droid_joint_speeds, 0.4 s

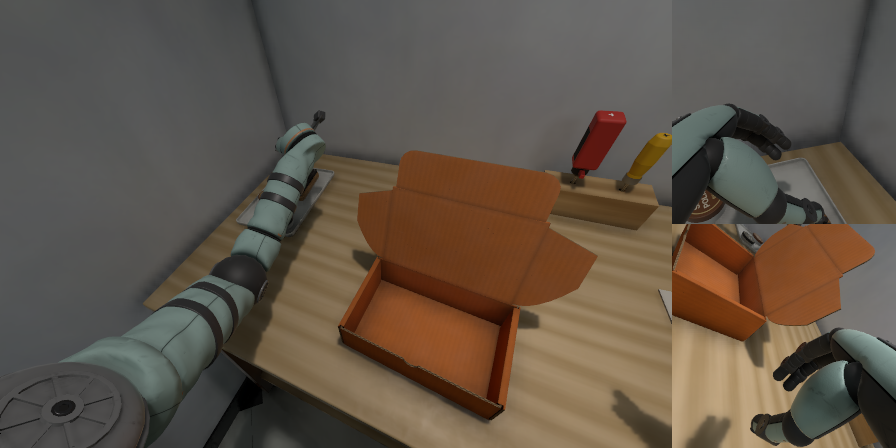R joints 28 90 -17 131 106 -47 4, 437 -225 128, 9 15 -98, 57 80 17, 35, tips 13 16 104, 17 63 106, 3 63 105. L joints 55 32 10 69 3 -86 131, 719 505 128, 73 14 -67, 13 -99 -7, 53, tips 13 -6 105, 18 -72 105, 3 -72 105. Torso joints 153. Base. Head 30 33. Camera 200 44 515, 57 42 -71, 49 -87 -13

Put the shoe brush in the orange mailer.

[0.00, -0.01, -0.01, 0.00, -0.01, 0.00, 0.00, 0.57, 0.000, 0.000, 0.000, 0.000, 0.000, 0.000, 0.000, 0.000, 0.000, -0.14, 0.27, -0.48, -0.02, 0.43, -0.20, 0.37, 0.34, 0.000, 0.000, 0.000, 0.000, 0.000, 0.000, 0.000, 0.000, 0.000, 0.002, 0.000, 0.000, 0.000, 0.00, 0.00]
